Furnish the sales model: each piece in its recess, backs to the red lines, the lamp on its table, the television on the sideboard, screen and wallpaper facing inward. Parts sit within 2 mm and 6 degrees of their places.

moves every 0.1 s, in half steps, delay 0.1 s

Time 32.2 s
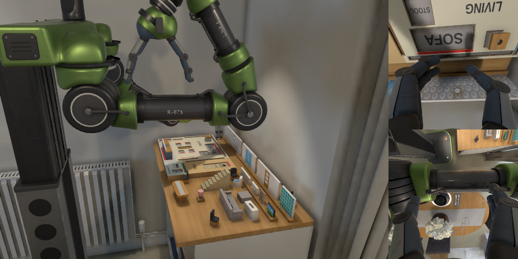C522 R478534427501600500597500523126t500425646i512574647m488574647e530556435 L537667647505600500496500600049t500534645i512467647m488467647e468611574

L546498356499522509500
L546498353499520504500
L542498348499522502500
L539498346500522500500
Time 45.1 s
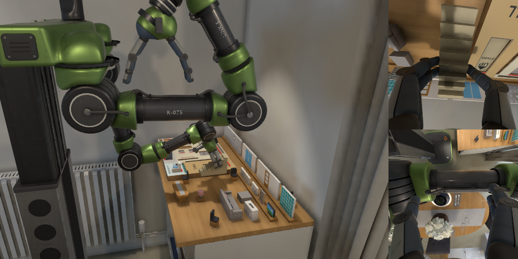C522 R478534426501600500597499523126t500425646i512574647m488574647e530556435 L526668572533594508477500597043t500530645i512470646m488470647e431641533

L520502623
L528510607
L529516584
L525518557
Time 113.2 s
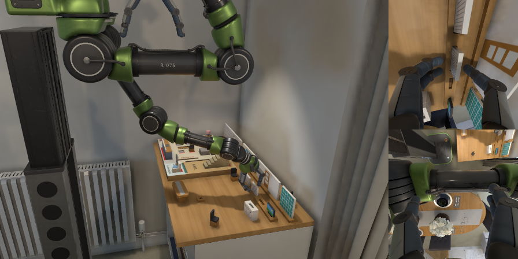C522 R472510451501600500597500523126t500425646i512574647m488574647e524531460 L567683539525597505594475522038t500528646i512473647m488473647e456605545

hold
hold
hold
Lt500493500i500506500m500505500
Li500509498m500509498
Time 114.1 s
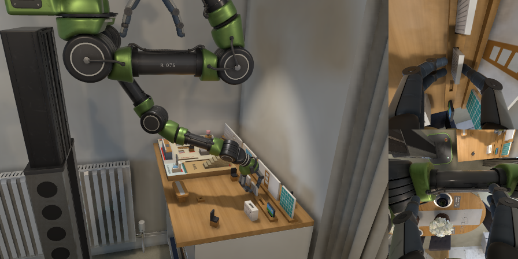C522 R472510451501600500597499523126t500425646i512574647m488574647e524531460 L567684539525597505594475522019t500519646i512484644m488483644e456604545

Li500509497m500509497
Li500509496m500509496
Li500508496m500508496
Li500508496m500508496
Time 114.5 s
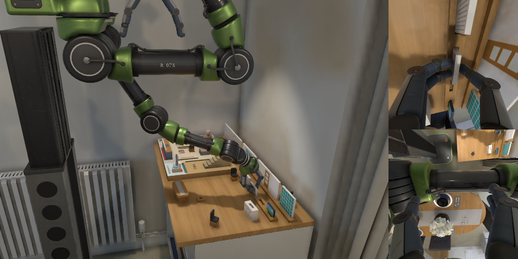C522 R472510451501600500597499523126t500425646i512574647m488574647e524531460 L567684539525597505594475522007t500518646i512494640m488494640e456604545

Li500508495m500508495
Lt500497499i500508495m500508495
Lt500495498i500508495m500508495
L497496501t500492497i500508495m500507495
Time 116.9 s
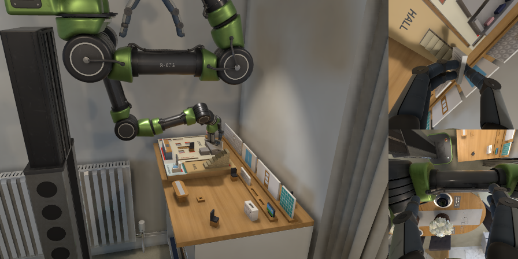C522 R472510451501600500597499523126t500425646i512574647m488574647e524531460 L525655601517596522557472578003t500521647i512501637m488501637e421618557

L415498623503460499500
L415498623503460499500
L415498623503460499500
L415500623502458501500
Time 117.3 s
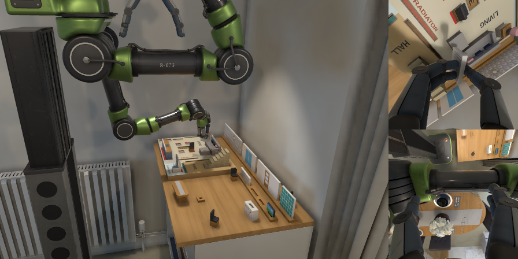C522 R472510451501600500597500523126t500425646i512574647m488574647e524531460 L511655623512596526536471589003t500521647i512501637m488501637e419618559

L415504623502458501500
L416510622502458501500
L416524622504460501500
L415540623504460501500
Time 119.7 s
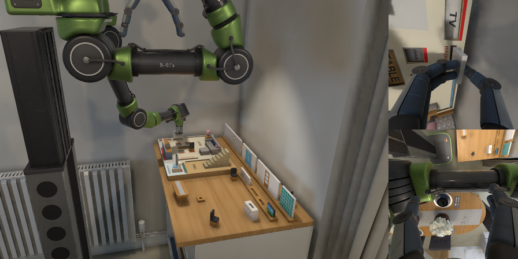C522 R472510451501600500597499523126t500425646i512574647m488574647e524531460 L475676677495595530477469592003t500521647i512501637m488501637e427614578

L498512499
L498512499
L498512499
L499510497
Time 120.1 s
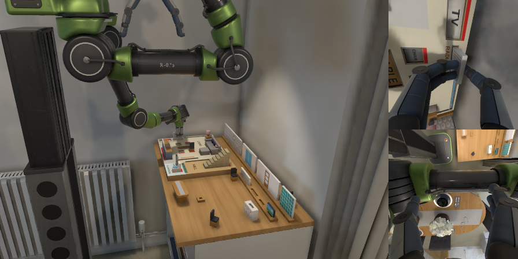C522 R472510451501600500597499523126t500425646i512574647m488574647e524531460 L475678677495595530477469592003t500521647i512501637m488501637e427613579

hold
L498502496
hold
hold
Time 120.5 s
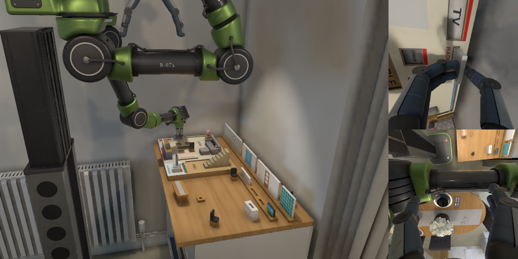C522 R472510451501600500597499523126t500425646i512574647m488574647e524531460 L475679677495595531477469592003t500521647i512502637m488501637e427613579

L498498499t500498499i500504498m500503499
L498494499t500499500i500501500m500501500
L498490499t500501500i500498500m500498500
L498488499t500502500i500497501m500497501
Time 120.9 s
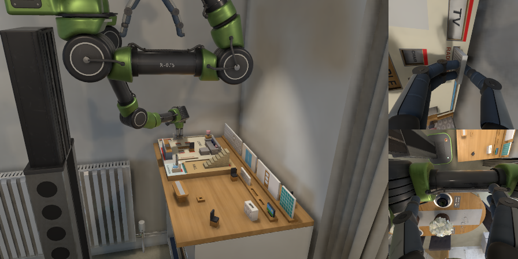C522 R472510451501600500597500523126t500425646i512574647m488574647e524531460 L475679677495595530477469592005t500523647i512501637m488501637e427613579

L498486499t500503500i500495501m500495501
L499480497t500507499i500488504m500488504
L504460491497500498500t500512499i500475507m500476507
L509436482491500496500i500473507m500474507
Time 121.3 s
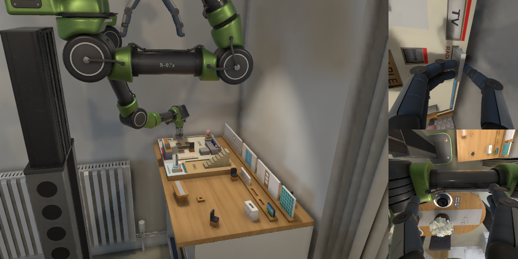C522 R472510451501600500597500523126t500425646i512574647m488574647e524531460 L475677677495595530477469592017t500528647i512494639m488493640e427614578

L523416465483500496500t500506499i500478505m500478505
L538410446477500495500i500487503m500486502
L557420420473500494500
L569434402473500494500i500496501
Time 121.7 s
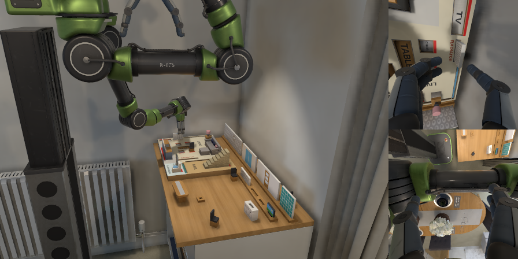C522 R472510451501600500597499523126t500425646i512574647m488574647e524531460 L481662669498598519476481595051t500536646i512468646m488468646e428614577

L578458388474500495500
L581478383478498497500
L580492381481498497500m500499501
L582496382484498499500
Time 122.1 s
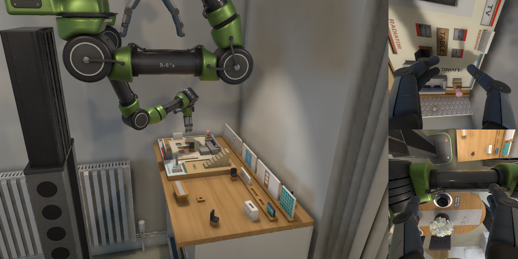C522 R472510451501600500597500523126t500425646i512574647m488574647e524531460 L493657652500600507475493597052t500536646i512466647m488466646e432613574

L580498381
L582498382493500500500
L582498379496500499500
L580498381
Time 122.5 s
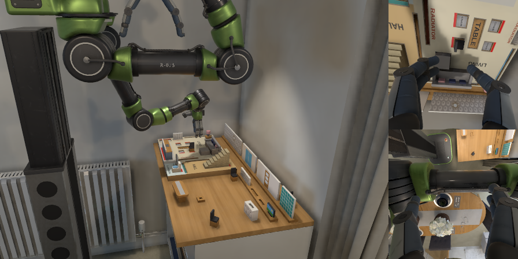C522 R472510451501600500597499523126t500425646i512574647m488574647e524531460 L509657629500600501475499597053t500536646i512466647m488465647e437612570

L582500379498498499500
L580500381
L580498381502498497500
L580498381503500495500
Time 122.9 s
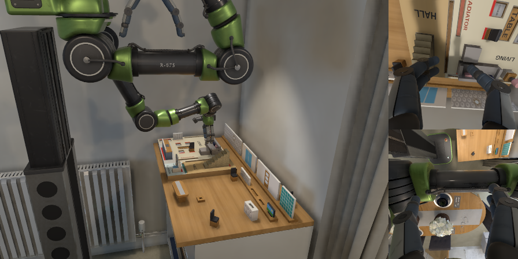C522 R472510451501600500597499523126t500425646i512574647m488574647e524531460 L521657611501600501474499596053t500536646i512466647m488466647e445610565

L580498381503500492500
L580500381503498492500
L578508384503498488500
L574520386502498487500
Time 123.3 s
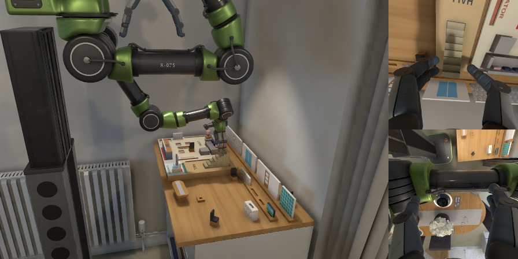C522 R472510451501600500597499523126t500425646i512574647m488574647e524531460 L537657588505600504473497596053t500536646i512466647m488466647e453607559

L566538400501500484500
L555552416499500483500
L537560440500500486500
L523558460499500487500
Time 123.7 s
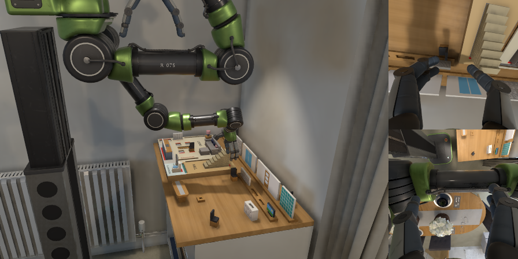C522 R472510451501600500597499523126t500425646i512574647m488574647e524531460 L547664574513599505472499596053t500536646i512466647m488466647e458604553

L510544480
L503528492
L498514499
hold
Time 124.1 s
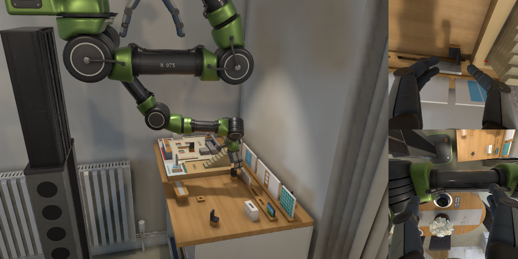C522 R472510451501600500597499523126t500425646i512574647m488574647e524531460 L549672570517598505472500596053t500536646i512466647m488466647e459603552

hold
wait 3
L496498502
hold
L496498502
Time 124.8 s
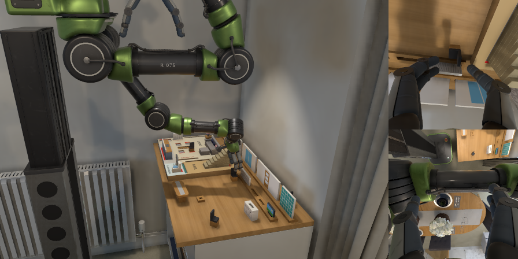C522 R472510451501600500597500523126t500425646i512574647m488574647e524531460 L549672571517598505472500596053t500536646i512466647m488466647e459603553

hold
hold
L497514501t500495500i500505500m500505500
L499532502
L499550502500498500500t500495500i500505500m500506500
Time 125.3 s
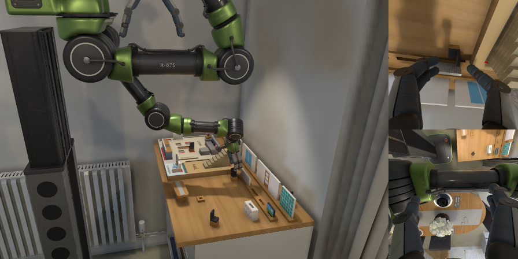C522 R472510451501600500597499523126t500425646i512574647m488574647e524531460 L549674571517598505472500596047t500532646i512469647m488468647e459603553

L499556502t500494500i500505500m500506500
L497554501t500494500i500505500m500506500
L497544501500500500500t500494500i500505500m500506500
L497530501t500494500i500505500m500506500
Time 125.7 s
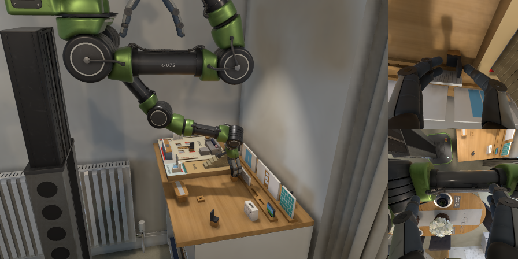C522 R472510451501600500597499523126t500425646i512574647m488574647e524531460 L550684571517598505471500596034t500526646i512474647m488475647e463600553

L497518501t500494500i500505500m500506500
L497508501t500494500i500505500m500506500
Lt500499500i500505500m500503500
Lt500497499i500502500m500503499
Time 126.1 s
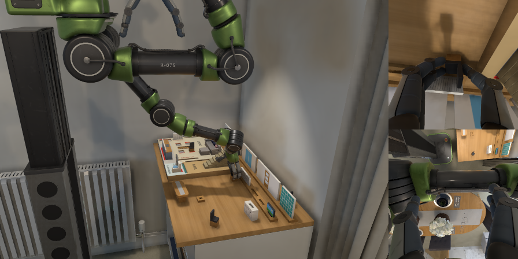C522 R472510451501600500597499523126t500425646i512574647m488574647e524531460 L550686571517598505472500596026t500522646i512478647m488479647e464599553

Lt500491497i500505498m500507498
Lt500486495i500508497m500510496
L497496501t500485494i500510496m500511496
L497488501t500486495i500510497
L496474499m500512496
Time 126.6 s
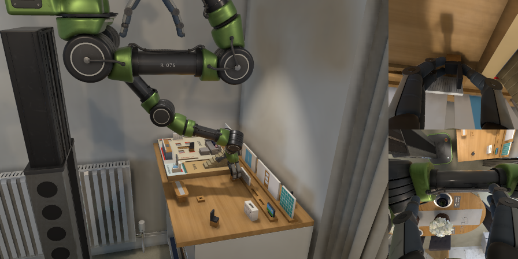C522 R472510451500600500597500523126t500425646i512574647m488574647e524531460 L550686571517598505472500596024t500520645i512479646m488480647e464599553

L486452503
L474430507
L449414519
L426406533500502500500
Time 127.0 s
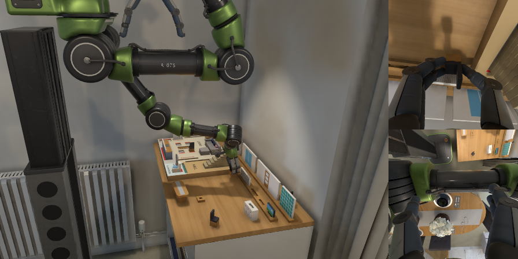C522 R472510451500600500597500523126t500425646i512574647m488574647e524531460 L545674573517598505472500596024t500520645i512479646m488480647e456605553

L401412550
L385424566
L376446577
L376468584502502501500
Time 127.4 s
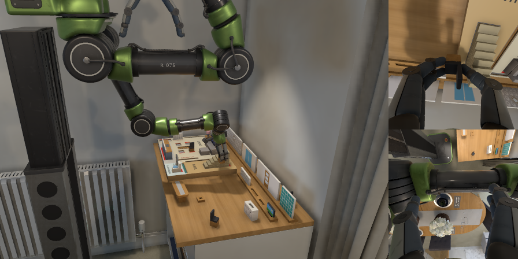C522 R472510451500600500597500523126t500425646i512574647m488574647e524531460 L529663582517598504473501596024t500520645i512479646m488480647e438614556

L381486587
L388494591
L394498596500502500500
L398498601
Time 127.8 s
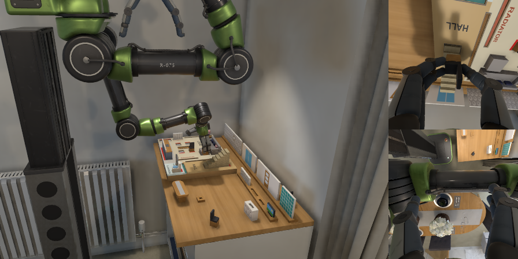C522 R472510451500600500597500523126t500425646i512574647m488574647e524531460 L507661599517598504474501597024t500520645i512479646m488480647e421618557

L405500605502502501500
L410500608502502501500
L416500614
L421500618
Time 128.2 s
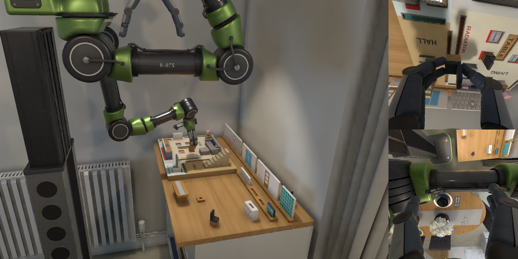C522 R472510451501600500597499523126t500425646i512574647m488574647e524531460 L494661615517598504475501597024t500520645i512479646m488480647e413619557

L426508624502502501500
L431520627
L438538631
L445552631503502499500
